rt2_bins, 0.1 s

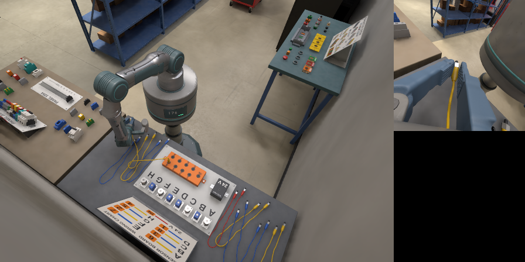R 111 -282 71, -87 16 -46, 16 99 4, 12. Base. Camera 1019 -147 1254, -52 18 -84, 25 97 5

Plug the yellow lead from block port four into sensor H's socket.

0 132 128 136 123 117 121 255 128 128 128
